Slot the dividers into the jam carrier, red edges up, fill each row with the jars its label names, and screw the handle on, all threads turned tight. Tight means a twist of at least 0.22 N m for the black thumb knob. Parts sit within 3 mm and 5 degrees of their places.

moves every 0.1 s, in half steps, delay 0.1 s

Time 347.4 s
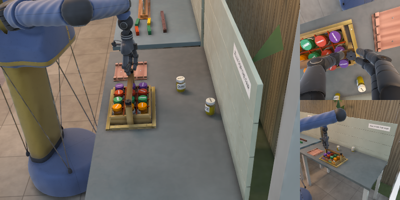C535 R461755683499600499523501597033t500472677i515527678m485527678e425633589

R501498503500406500500
R501498503500406500500e500486504
R501500503500406500500
R500500504500406500500e500488504
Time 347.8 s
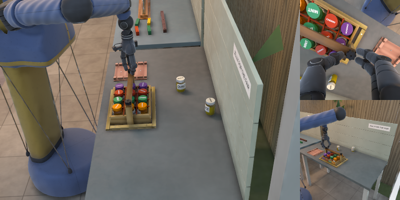C535 R461755683499600499453501588033t500472677i515527678m485527678e425630590

R500500504500408500500
R500498504500408500500e501488507
R498498504500406500500
R498500504500406500500e498486504
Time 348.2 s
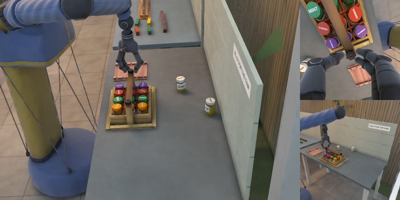C535 R462755683500600499407500536033t500472677i515527678m485527678e425628592

R497500505500406500500
R499500506500406500500e501486507
R498500504500406500500
R498498504500408500500e497488501
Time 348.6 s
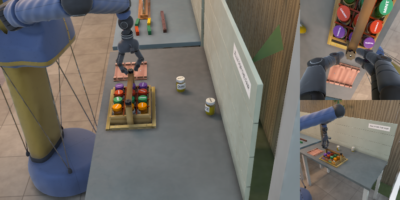C535 R462755684500600499406499466033t500472677i515527678m485527678e426625593

R497498505502408501500
R497500505500406500500e498486504
R496500503500406500500
R496498505500406500500e499488506
